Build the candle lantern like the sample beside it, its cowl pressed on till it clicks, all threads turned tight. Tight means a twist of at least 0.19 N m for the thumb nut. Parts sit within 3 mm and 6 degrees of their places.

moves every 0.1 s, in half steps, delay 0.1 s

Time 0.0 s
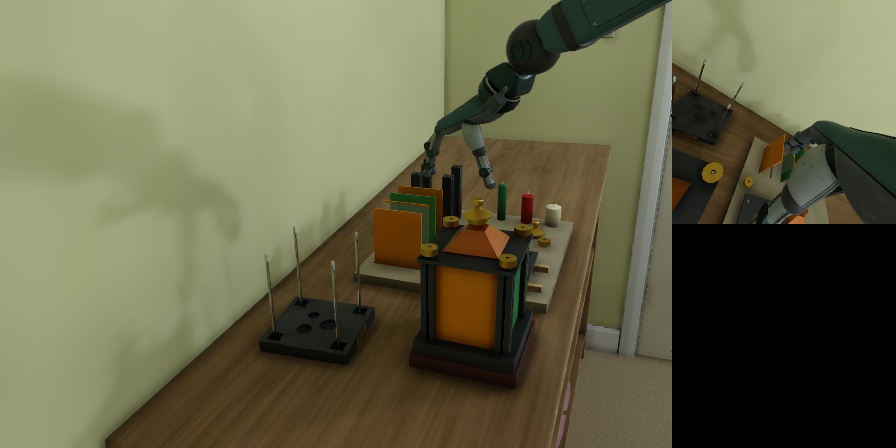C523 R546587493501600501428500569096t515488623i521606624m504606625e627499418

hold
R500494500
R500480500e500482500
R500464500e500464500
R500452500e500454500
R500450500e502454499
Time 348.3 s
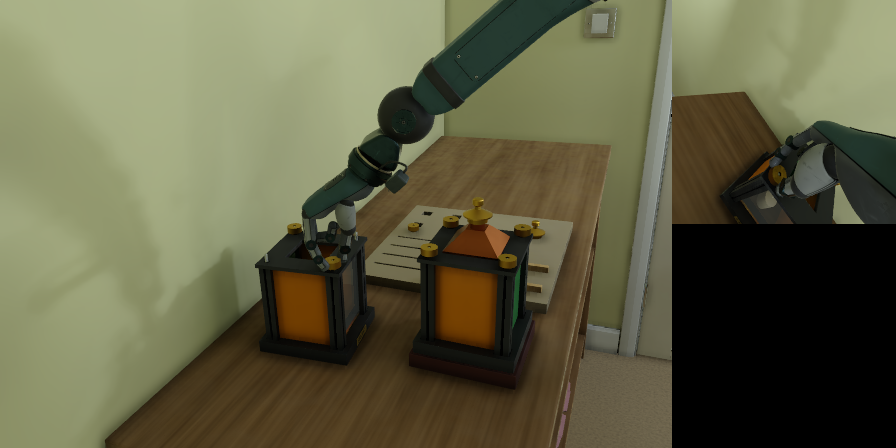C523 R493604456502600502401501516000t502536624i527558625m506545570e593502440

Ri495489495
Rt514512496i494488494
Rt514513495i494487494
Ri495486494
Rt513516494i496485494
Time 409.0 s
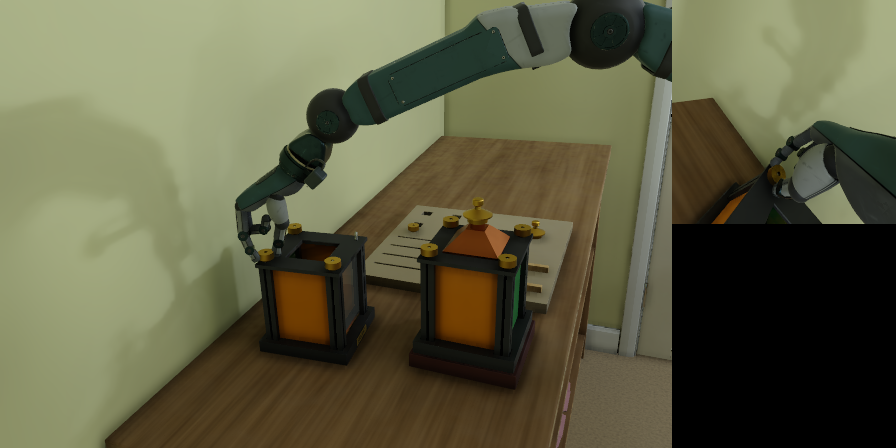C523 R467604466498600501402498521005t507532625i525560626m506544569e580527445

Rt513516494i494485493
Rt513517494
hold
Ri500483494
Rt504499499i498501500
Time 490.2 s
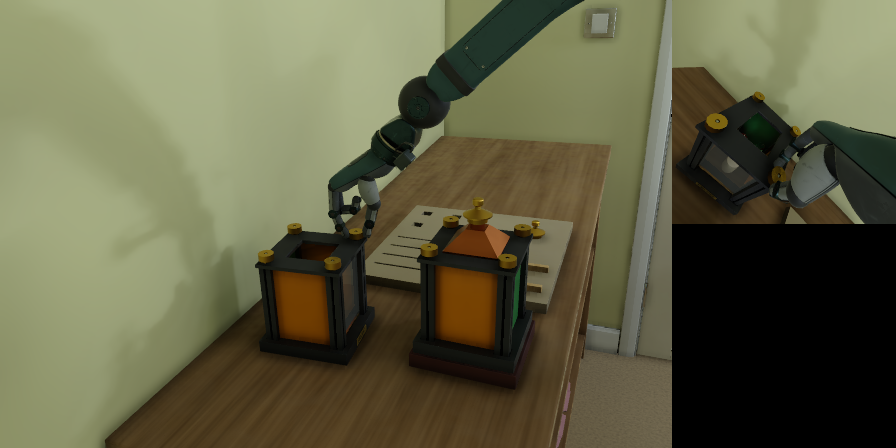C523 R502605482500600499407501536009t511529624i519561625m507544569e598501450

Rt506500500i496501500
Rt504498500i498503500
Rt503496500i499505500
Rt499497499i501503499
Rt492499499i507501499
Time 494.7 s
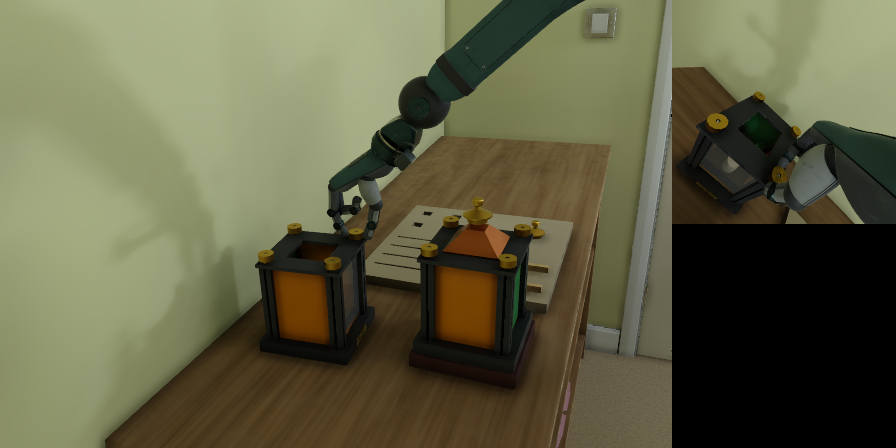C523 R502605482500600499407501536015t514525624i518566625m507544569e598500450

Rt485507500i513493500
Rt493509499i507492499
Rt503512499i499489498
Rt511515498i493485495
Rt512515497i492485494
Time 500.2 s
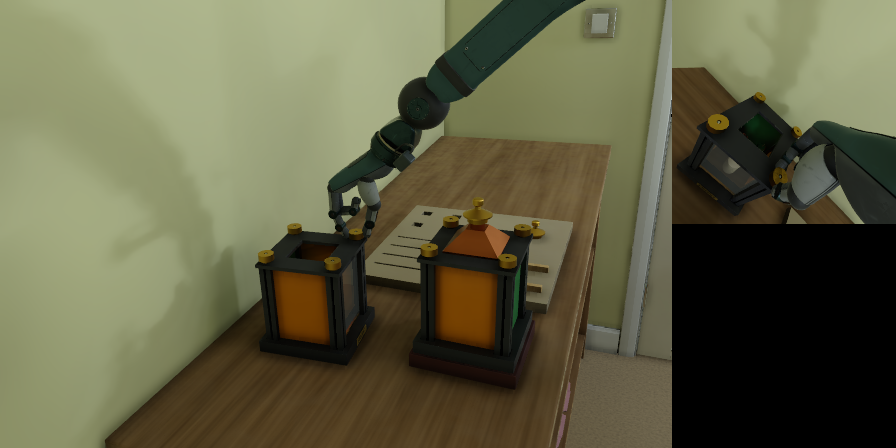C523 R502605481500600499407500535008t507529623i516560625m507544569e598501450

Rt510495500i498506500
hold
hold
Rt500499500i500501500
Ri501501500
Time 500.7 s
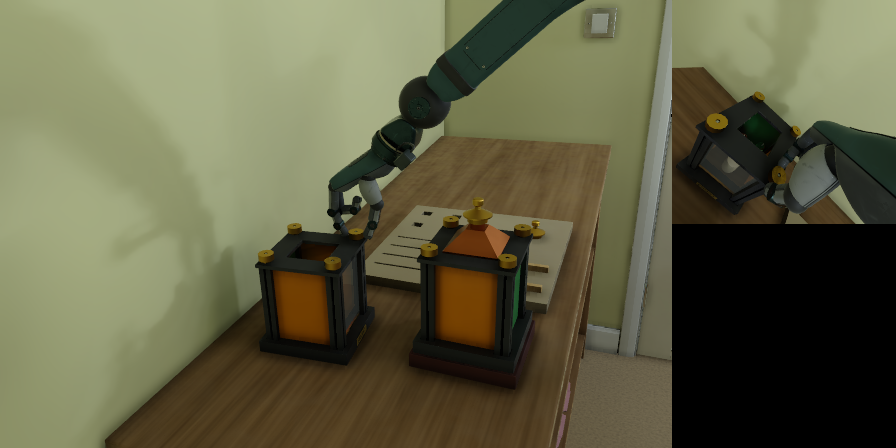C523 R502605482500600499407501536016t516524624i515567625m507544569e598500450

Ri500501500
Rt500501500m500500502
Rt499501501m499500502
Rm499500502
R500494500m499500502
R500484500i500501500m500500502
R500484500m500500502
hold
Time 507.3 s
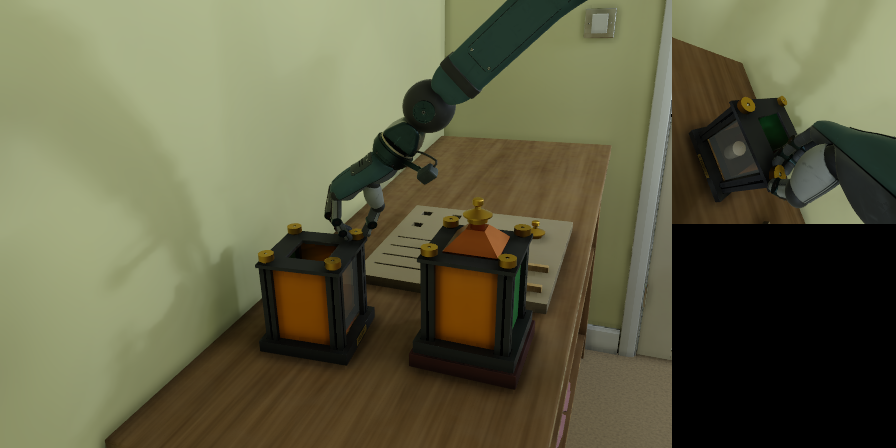C523 R503605481502598519400500509014t513532623i524560625m505562625e598500449

R500500507478530504500
R500500507478532504500
R502500506479532506500t509532486
R502500506480530507500
R503500508479530509500
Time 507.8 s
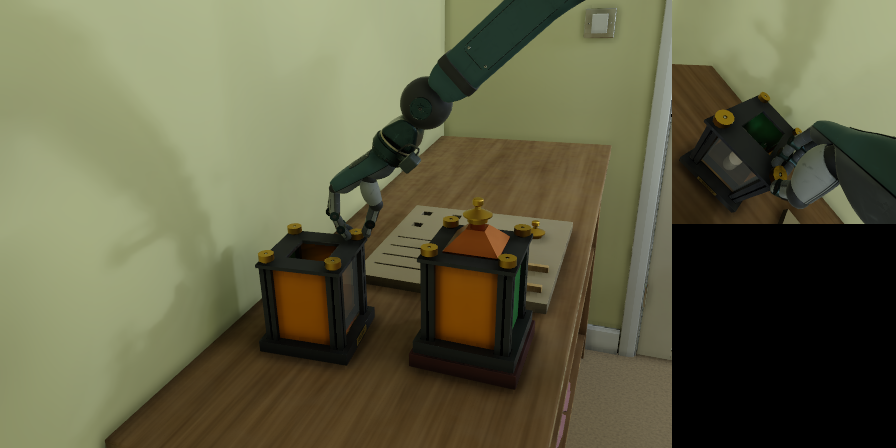C523 R503605481500600500406500535013t510532623i525559625m505562625e598500450

R505500506480532510500t512532485
R505500506480532510500
R505500506481530512500
R504502505483528513500
R505502504484526512500t513531485i496483492
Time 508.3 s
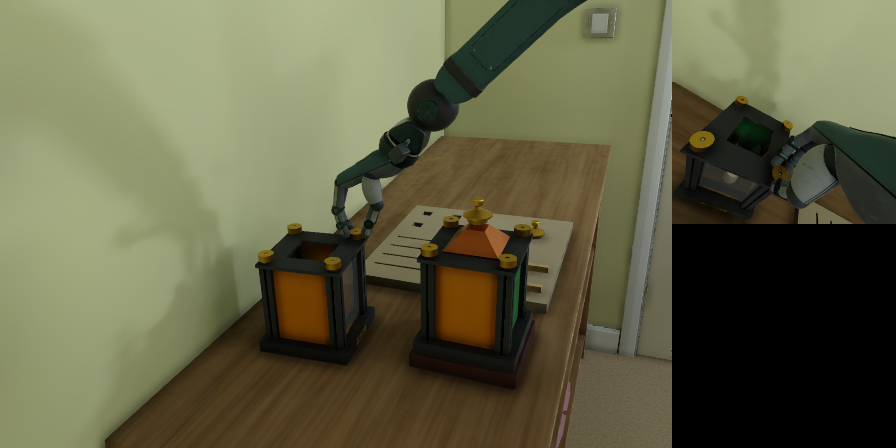C523 R503605482488598484419500559013t510533623i525561626m505562625e599499451

R502500503489518508500
hold
Rt514531485i495482492m500482491
hold
Rt515532485
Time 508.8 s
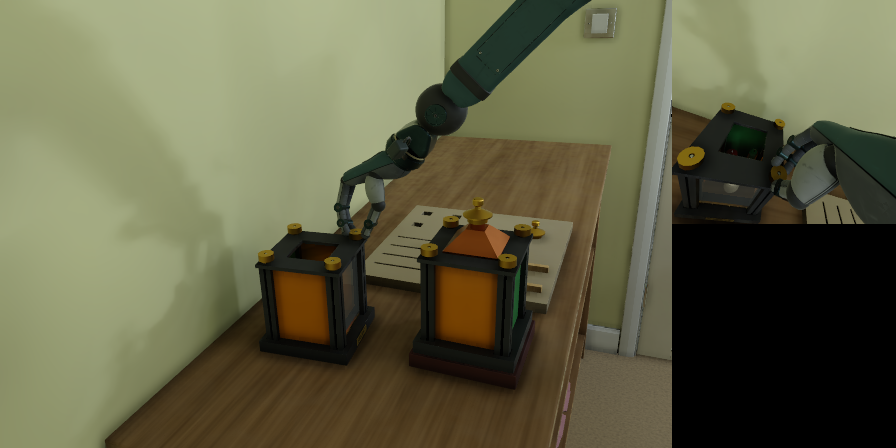C523 R503605482482596480425500567014t510533623i524561625m505562625e600499451

hold
Rt512525491i498486495m500486495
Rt504509498i499495499m500495499
Rt500499500i500501500m500501500
Rt500497500i499503500m500503500
R503502500t500495499i500505499m500505499
Rt503492501i500508500m500508500
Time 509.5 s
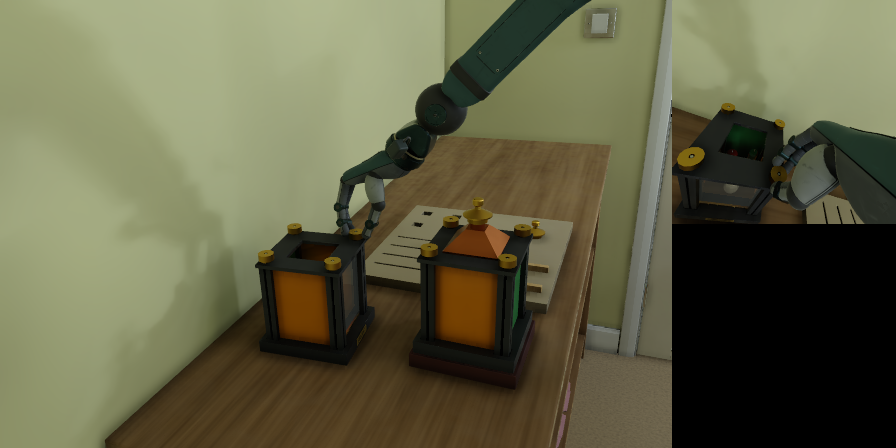C523 R503605482481596480425500567019t509530623i524564626m506565625e600499451

Rt504493501i500508500m500509500
Rt504496501i500505500m501503500
R500500500502498499500t503499501i500501500
R497498500506490495500
R496498498513480490500
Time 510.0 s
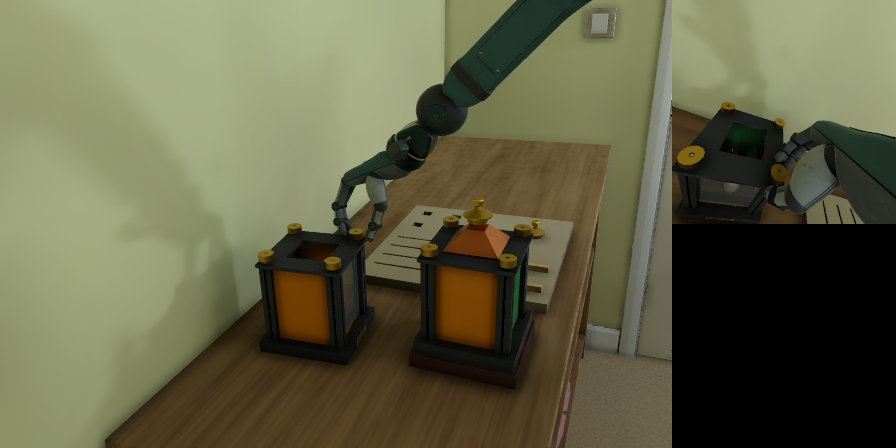C523 R503605482482596480425500566033t514523624i524571625m506571625e600499451

R496498498517474487500
R498498497517470487500
R498498497519470488500
R498500497520470490500
R498500497520470490500
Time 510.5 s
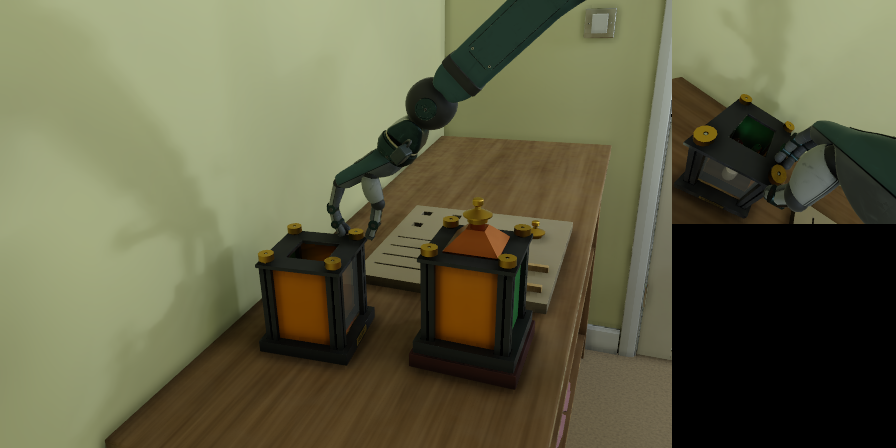C523 R503604482496600493411500545033t515523625i524571625m507571625e598500450

R499500496520470493500
R499500496520470493500
R499500496521470494500
R499500496522470496500
R501500494522470496500
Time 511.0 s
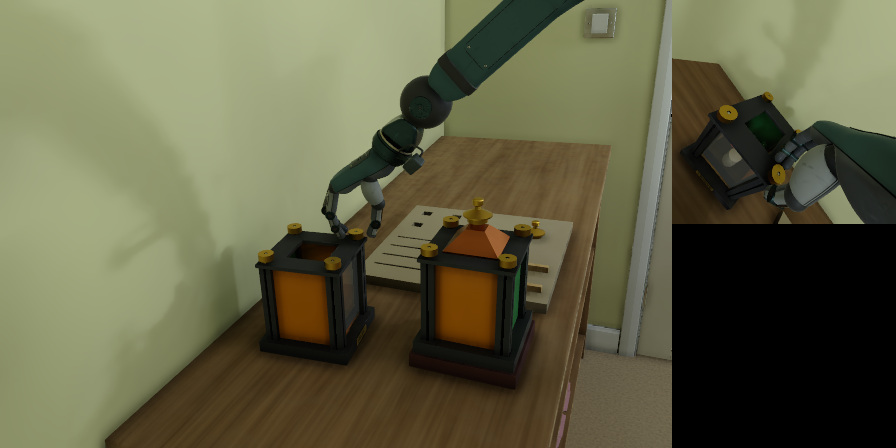C523 R503604482502599512402500519033t515523625i524571625m507571625e598500449

R501502494520472497500
R502502496519474498500
R500502497513484500500
hold
R500502500
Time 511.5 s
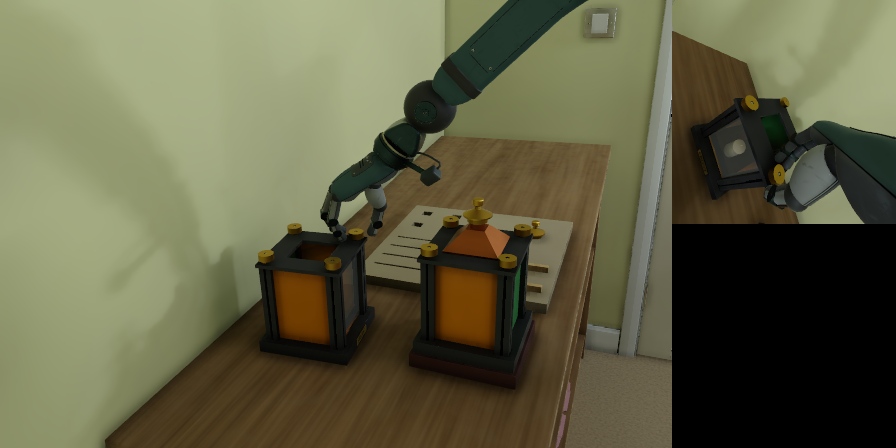C523 R503605481499596528400500498033t515523625i524571625m507571625e598499448

Rt501506500i500495500m500496500
hold
Rt500506500i500495500m500496500
Rt500505500i500494500m500496501
Rt500502500i500494500m500496501
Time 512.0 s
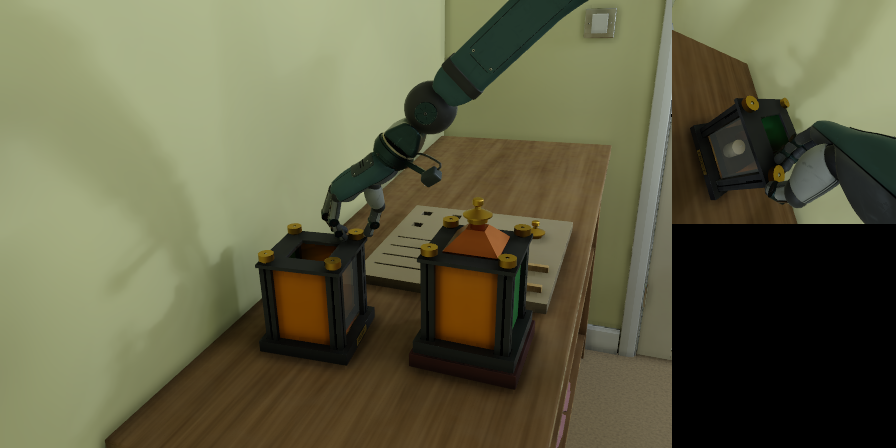C523 R503604481499596528400499498024t515529625i524568626m507567625e598499448

Rt500499499i500493499m500495500
Rt500499499i500491499m500494499
Ri500493499m500499499
Rt500508499i500496499m500496499
Rt502522494i499491497m499491496
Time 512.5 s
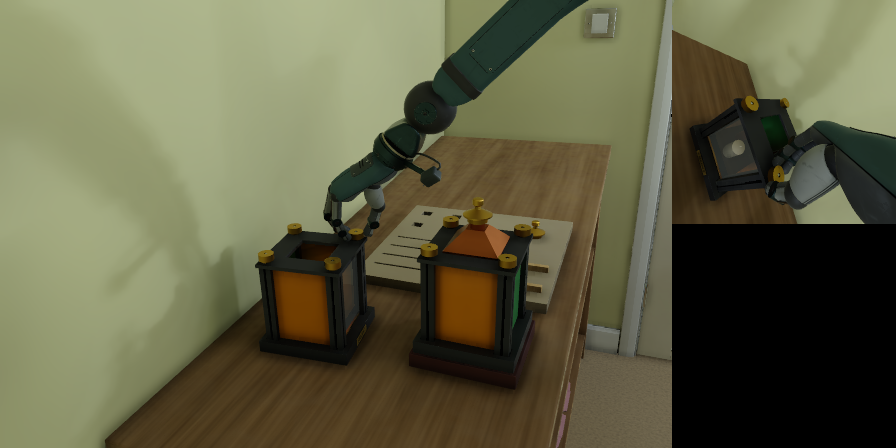C523 R503604481499596528400499498019t515528624i524561626m507563626e598499448

Rt503533487i497485494m499484493
Rt504534485i497483493m499483491
R501502502499502498500t503534485i497482493m499481491
R500502503492510499500i497482493
R501500504483522501500
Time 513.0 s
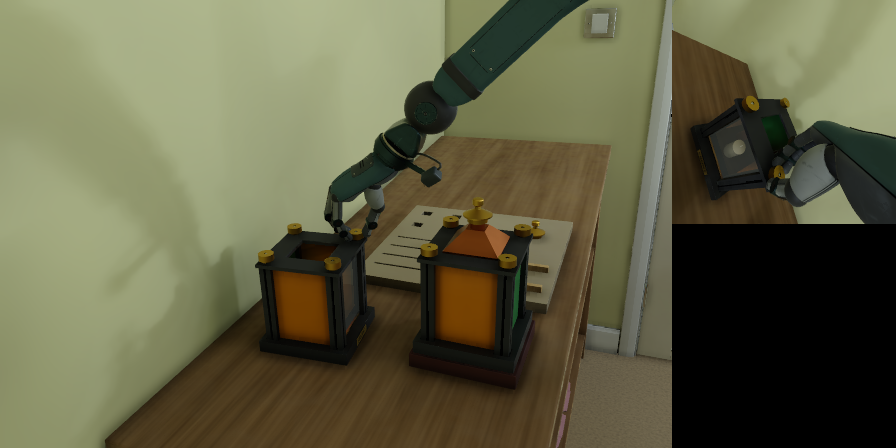C523 R503605481500596526400500500014t516532624i524560625m507562625e598499448

R501500504478528501500
R502500506477530503500
R502500506478530504500
R502500506479530506500t507534484i497485493
R503500508479532506500
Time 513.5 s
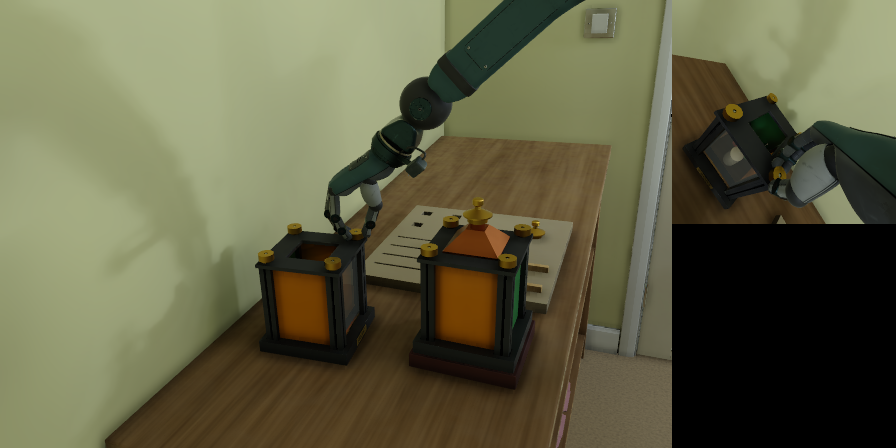C523 R503604481502600508403500524014t512532624i524558625m508563625e598500450

R503502508478532507500
R505502506479532509500
R505502506479532509500t511534484i497486494m498479490
R505502506480532510500
R505500506480532513500t513533485i496485494
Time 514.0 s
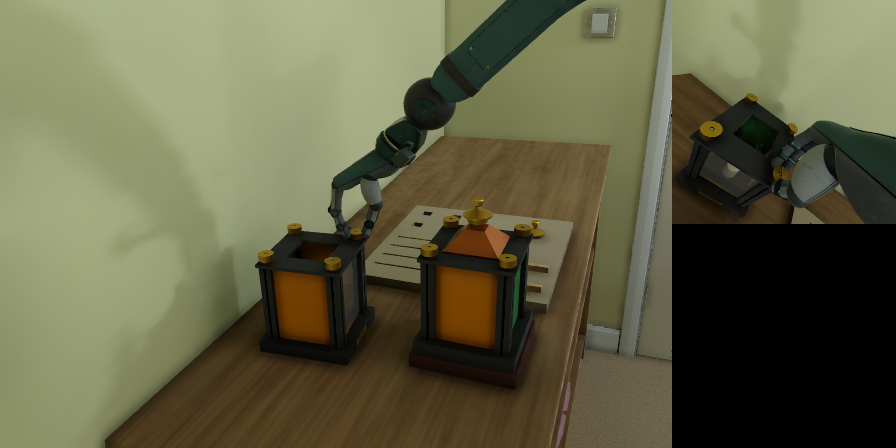C523 R503605482494599490413500550013t509533623i525558625m509564625e599499451

R505502504481530515500
R505502504484526512500t515532485m495478489
R504502505489518508500
Rt518532485i495484493m494476489
hold
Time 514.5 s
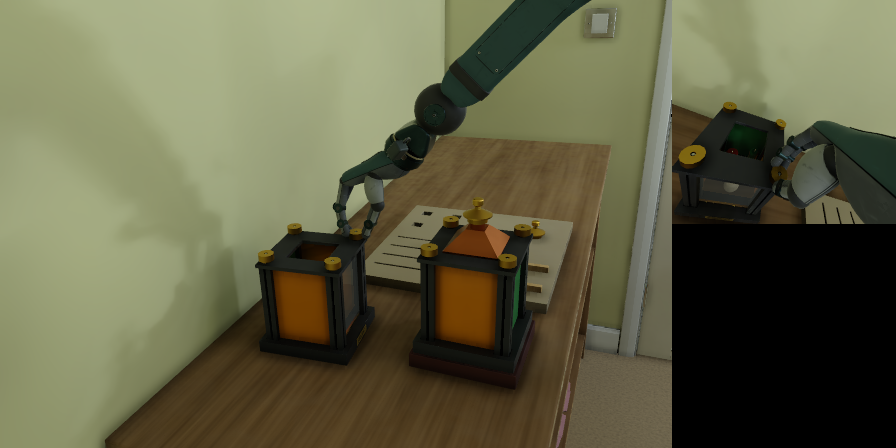C523 R503605482481596480425500567013t509533623i525560626m512563625e600499451

Rt518533484i496481492m496479490
Ri495478490m504493497
hold
R499500498500500500500
hold
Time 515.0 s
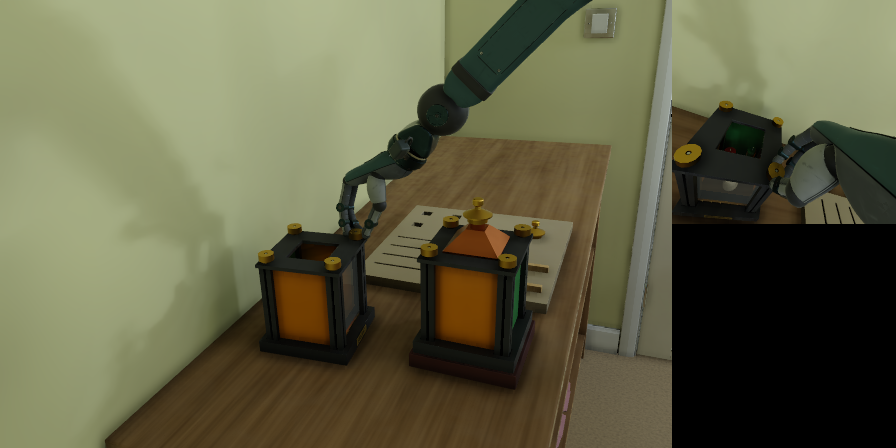C523 R504605483482596479426500567010t513535623i523565626m504555623e600499451

hold
Rt514531485i498474489m501492496
R499500498500500500500
hold
Ri493474488
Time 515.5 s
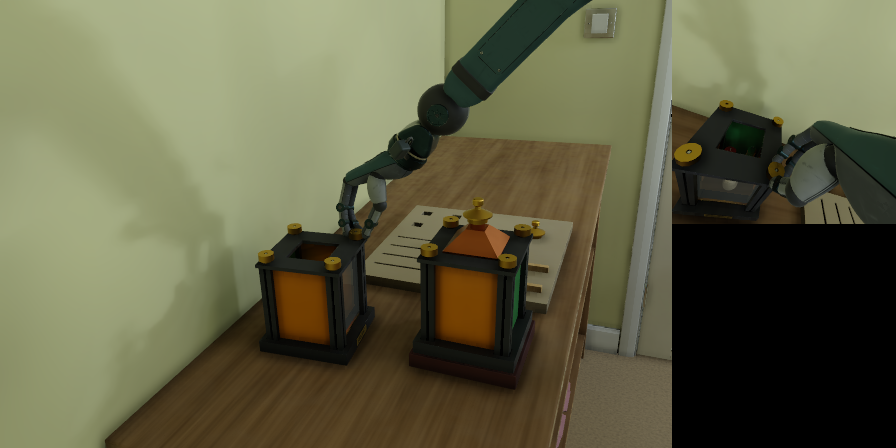C523 R504605483482596480426500567009t515535623i527564626m505555623e600498451

hold
Ri490473488m500493497
hold
Ri487473487m500495498
Rt508521492i491480492m500497499
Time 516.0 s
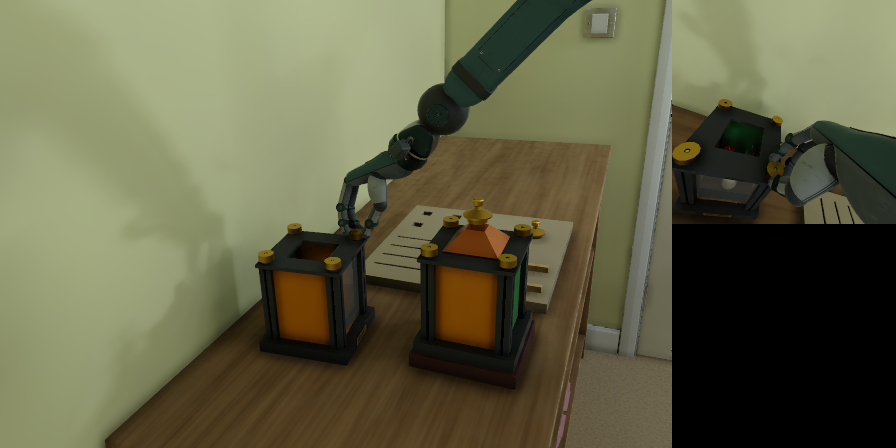C523 R505605483482596480426501567008t515535623i529563626m505554623e600498451

Rt502505499i500495499m500499500
Rt500498500i504500500m500501500
Rt501496500i504502499m500503500
Rt501494500i502506499m500508500
Rt501489501i498509499m501515502
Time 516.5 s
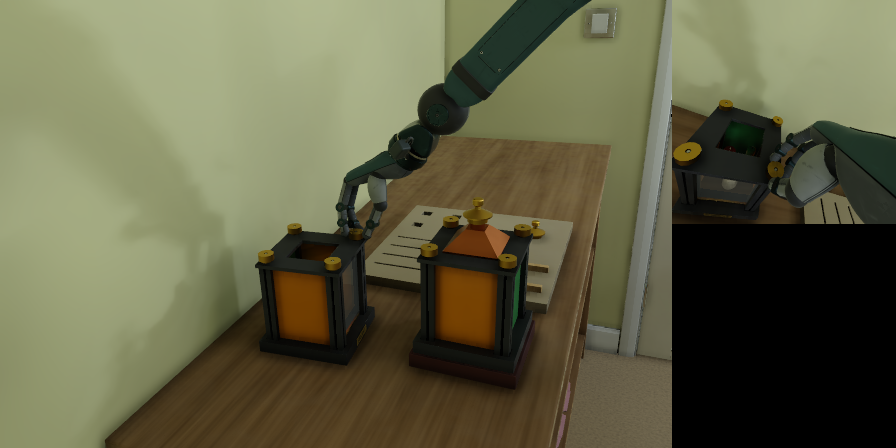C523 R504605483482596480426501567013t515532623i531565626m505555622e600498451

Ri496506500m502518502
Rt500495501i494502500m502516502
R500500500i495499500m501506501
R501500502i497498500m500498501
R500496500
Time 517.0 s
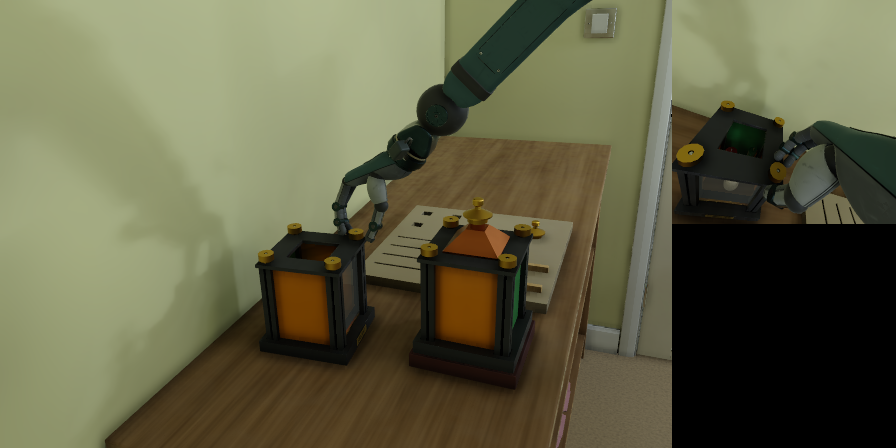C523 R504605482482596480426500567035t515523624i525572625m507575625e600499451

R496486498
R492476496
R491474494502496499500
R487478493505492496500
R472486486508482494500
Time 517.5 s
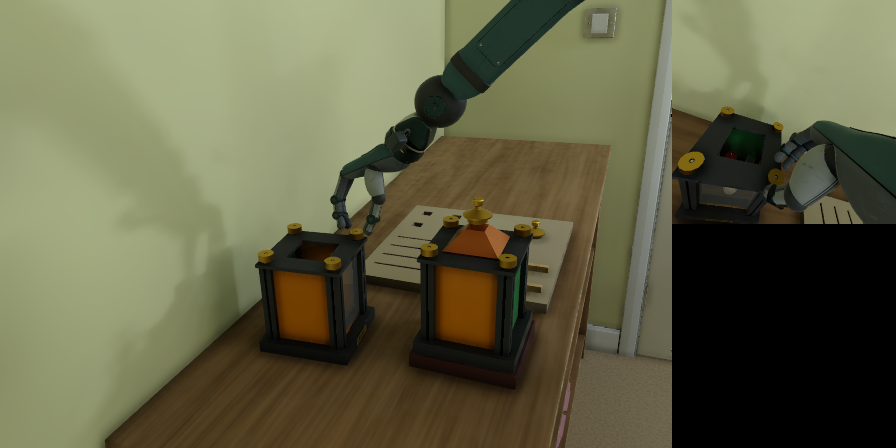C523 R502601482483597480424500565032t515523624i524570625m507571625e601497450

R463494481513474490500
R456498478514470489500
R455498477517468489500
R453500475518468491500
R453500475518468494500
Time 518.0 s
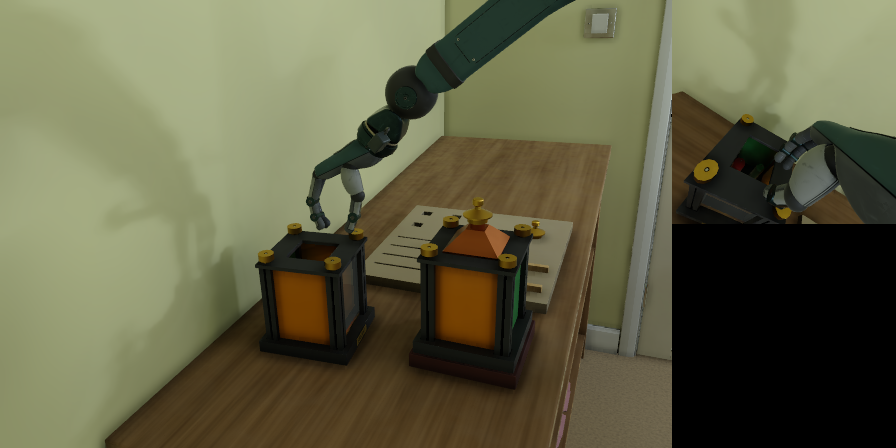C523 R493599477495599490411500545032t515523624i524570625m507571625e594504448

R453498475518468494500
R455498477518468494500
R456498476519468495500
R456500476520468497500
R455498474522468499500
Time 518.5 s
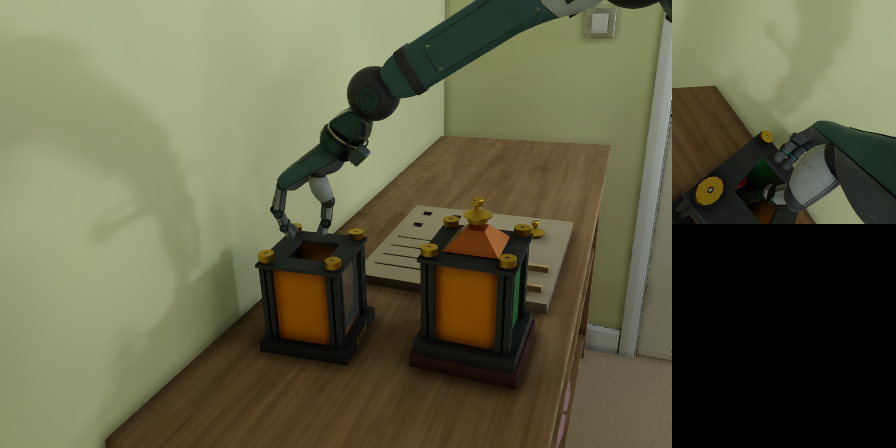C523 R481599472501600507401500517032t515523624i524570625m507571625e587512446

R455500474520468500500
R456500476520470500500
R460500478518472501500
R468500481514478502500
R477500487510486503500
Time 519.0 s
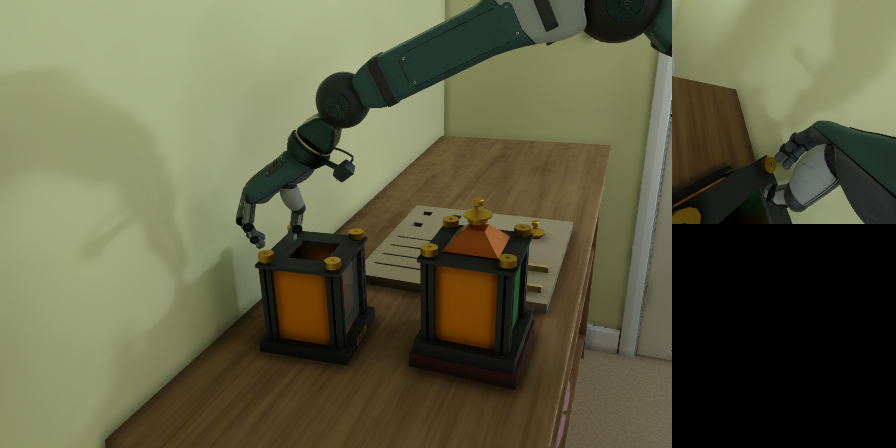C523 R470599466498597524401500489032t515523624i524570625m507571625e582521443

R490500493506492501500
hold
hold
hold
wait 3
R500514500m500499500
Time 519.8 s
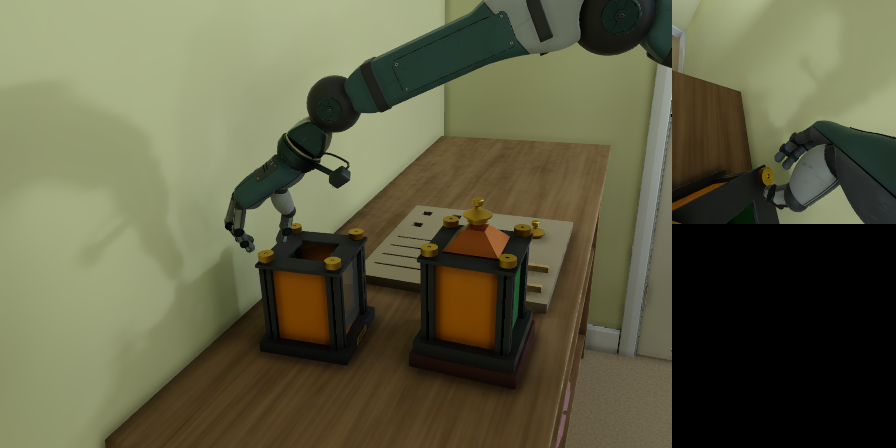C523 R468599465496596527401500484032t515523624i524570625m507571625e581522443

R500526500
R501530502
R501524502
R500514500
hold
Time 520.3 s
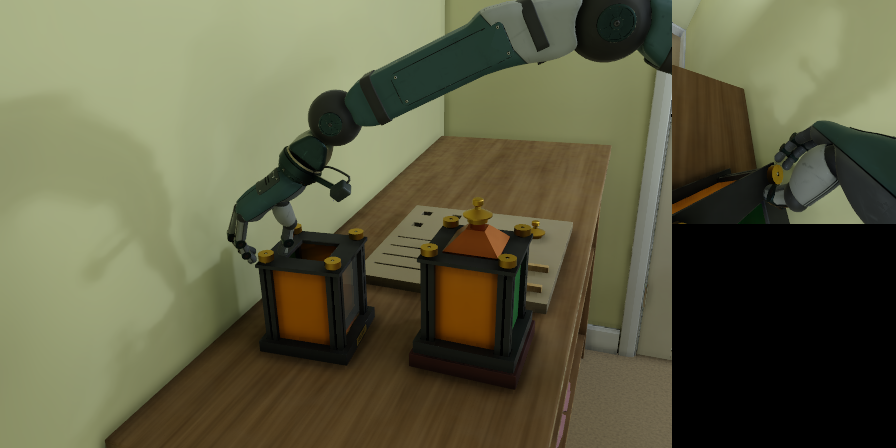C523 R468605465496596527401500484032t515523624i524570625m507570625e580525443

hold
Rt500505500i499495500m500495500
hold
Rt500505500i500495500m500494500
Rt500505500i500495500m500494500
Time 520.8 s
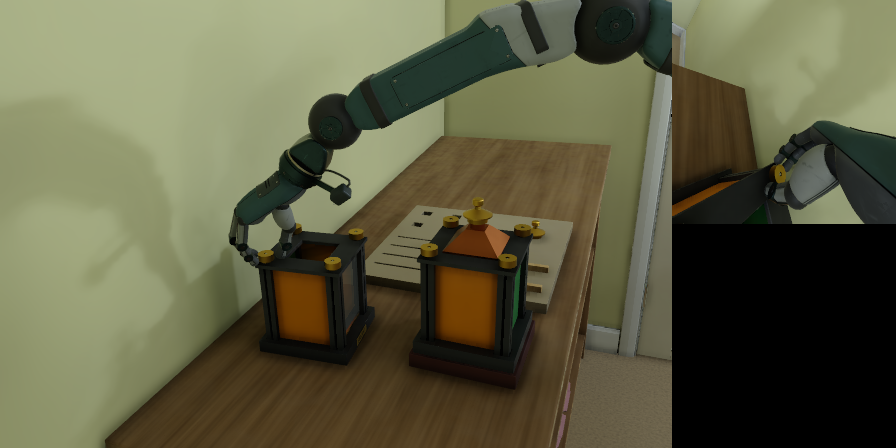C523 R468605465496596527401500484023t515528624i524566625m507566626e580525443

Rt500504500i501500500m500499500
Rt500504500i500501500
Rt500506498i499497499m499495498
Rt502518494i498489497m499487495
Rt503530487i497483494m499481491
Rt504533485i498483494m499480491
R501500502498502501500t503527489i498487496m499484493
R500498503490512500500t502523491i499490497m499486494
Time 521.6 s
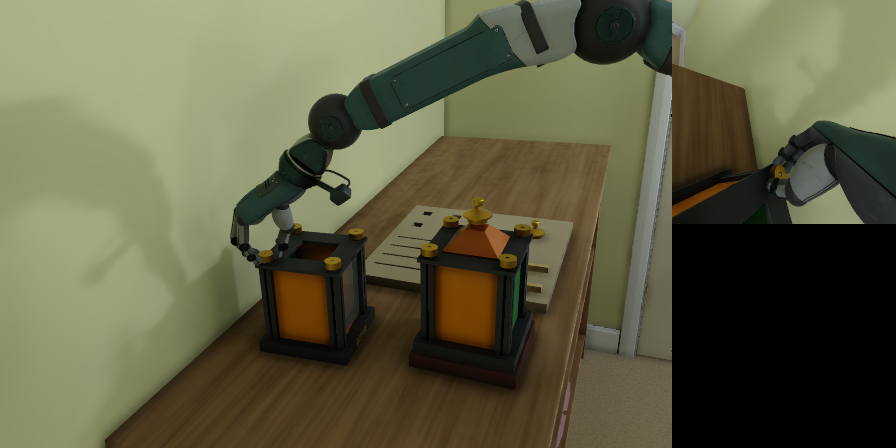C523 R468605465496596527401500484015t515532624i524561625m506563625e580525443

R498498504483522498500
R498498504479526499500
R499498506478528501500t504527489i498488496m500485493
R499498506478530501500t505530487i497487495m500483492
R499498506478530501500t507533485i497486495m500482492
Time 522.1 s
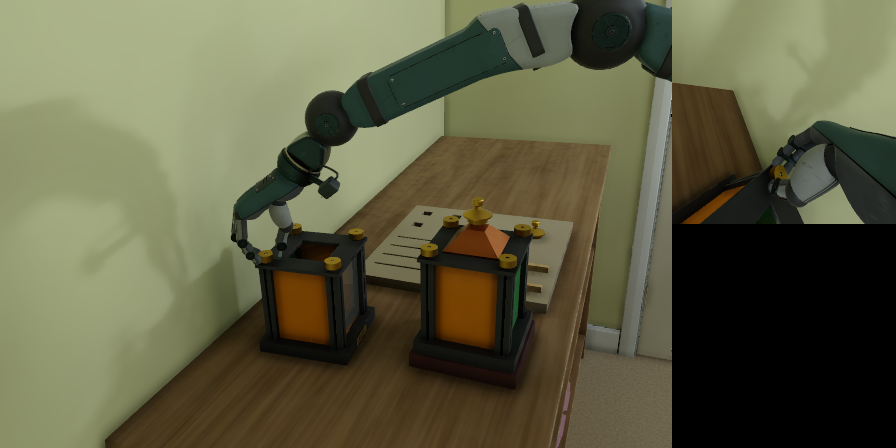C523 R468605465500599512400499505014t513532624i525560625m505563625e580527444

R500498507478530504500
R502498506479532506500
R502498506479532506500t510533484m499481491
R502500506479530506500
R503500508479530509500t513532485
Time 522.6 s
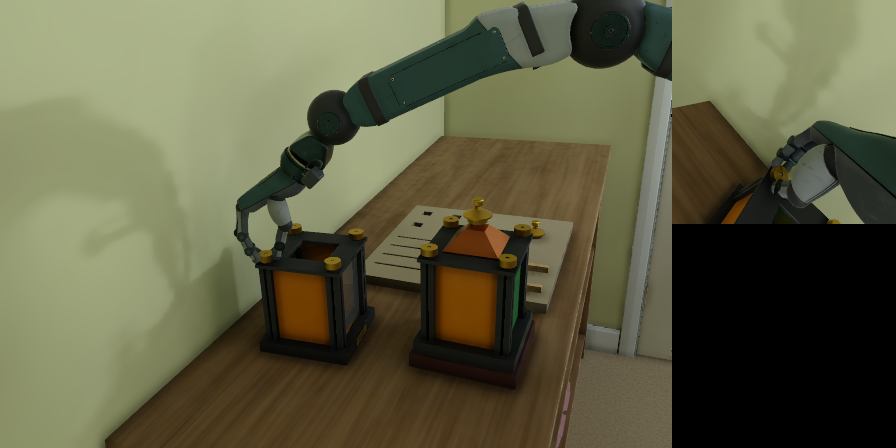C523 R468605465497600492405499532013t508533623i525559625m506563625e580526445

R503500508479530509500
R504500509479530509500t516532485i496487494
R504500509482526509500
R505502506488518507500
Rt518532485i497485494
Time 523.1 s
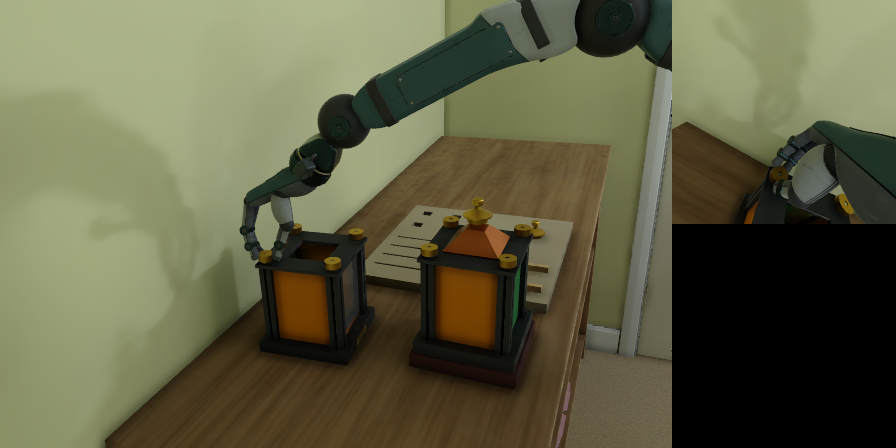C523 R468605465485596478416499554013t507534623i524560625m506564625e582522446

R501502502
Rt520532485
Ri496484493
hold
Rt515525490i497488495m499484493
Rt506509498i499496499m500494498
Rt500499500i501501500m500501500
Rt500497500i500503500m500503500
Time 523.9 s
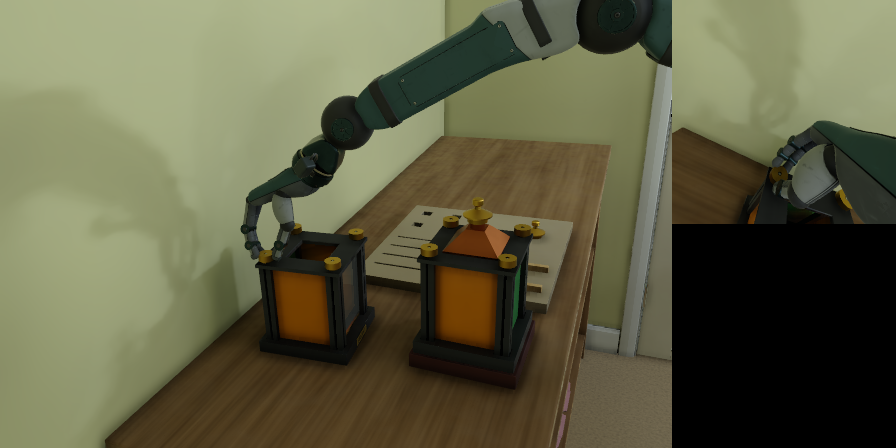C523 R468605465484596477416499555014t506533623i525560625m506564625e582522446

Rt501495500i500505500m500505500
Rt506490501i500509500m500509500
Rt508491501i499509500m500509500
Rt506495501i499505500m500504500
R500498500502498499500t504499501m500498500
